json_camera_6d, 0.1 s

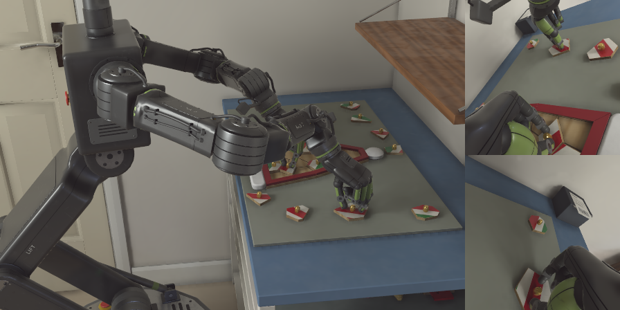R 275 114 1383, 4 89 45, 90 16 -40, 12, tips 15 28 124, 15 66 126, 7 43 74, -10 40 66, -22 39 59. L 146 19 1568, 4 89 45, -89 -18 43, 1, tips 16 -34 124, 17 -56 126, 6 -45 63, -10 -43 56, -22 -42 51. Base. Camera 757, -4 -90 -44
{"right": {"position": [0.275, 0.114, 1.383], "rotation": [0.430, -0.419, 0.799, 0.902, 0.159, -0.402], "gripper": 0.012, "thumb": [0.015, 0.028, 0.124], "index": [0.015, 0.066, 0.126], "middle": [0.007, 0.043, 0.074], "ring": [-0.010, 0.040, 0.066], "little": [-0.022, 0.039, 0.059]}, "left": {"position": [0.146, 0.019, 1.568], "rotation": [-0.459, 0.411, -0.788, -0.888, -0.177, 0.426], "gripper": 0.001, "thumb": [0.016, -0.034, 0.124], "index": [0.017, -0.056, 0.126], "middle": [0.006, -0.045, 0.063], "ring": [-0.010, -0.043, 0.056], "little": [-0.022, -0.042, 0.051]}, "base": [0.000, 0.000, 0.000]}

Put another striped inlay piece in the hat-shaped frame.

{"right": {"position": [0.275, 0.115, 1.383], "rotation": [0.430, -0.419, 0.800, 0.902, 0.160, -0.401], "gripper": 0.012, "thumb": [0.015, 0.027, 0.124], "index": [0.015, 0.067, 0.126], "middle": [0.007, 0.044, 0.074], "ring": [-0.010, 0.040, 0.066], "little": [-0.021, 0.039, 0.060]}, "left": {"position": [0.147, 0.018, 1.569], "rotation": [-0.453, 0.412, -0.791, -0.891, -0.174, 0.419], "gripper": 0.000, "thumb": [0.018, -0.050, 0.119], "index": [0.018, -0.041, 0.121], "middle": [0.006, -0.045, 0.063], "ring": [-0.010, -0.043, 0.056], "little": [-0.021, -0.041, 0.052]}, "base": [0.000, 0.000, 0.000]}
